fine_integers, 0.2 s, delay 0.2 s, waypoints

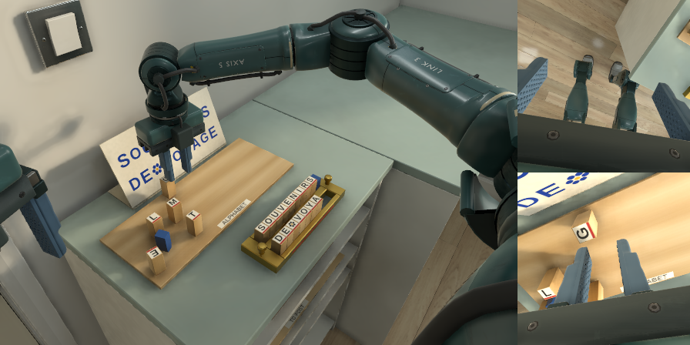R 569 -291 79, -1 0 -100, -40 -92 0, 28. L 471 94 283, 0 0 -100, 0 -100 0, 110. Base. Camera 226 162 558, 27 -70 -66, -92 -39 3
56906,-29137,7891,-30730,6443,230,2818,47135,9414,28341,-31409,-7,-3,11000,0,0,0

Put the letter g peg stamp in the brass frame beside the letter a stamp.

59676,-28506,7806,-31185,4157,120,2817,47123,9415,28347,-31416,-7,7,11000,-4,-4,0
